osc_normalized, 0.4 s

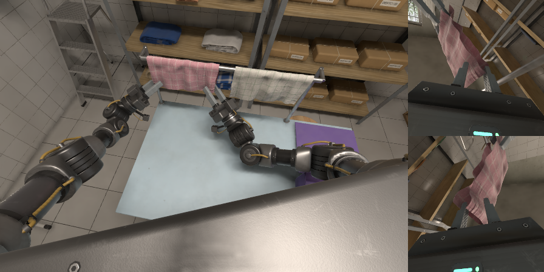R 595 -140 213, 83 39 41, -53 79 31, 35. L 685 50 199, 33 -88 34, 93 23 -29, 35. Base. Head -12 60. Camera 115 -14 721, 49 -10 -87, -21 -98 0

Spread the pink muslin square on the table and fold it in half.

[0.000, 0.000, 0.000, 0.000, 0.000, 0.000, 0.36, -0.006, -0.036, 0.017, 0.000, 0.000, 0.000, 0.37, 0.000, 0.000, 0.000, 0.000, 0.000]
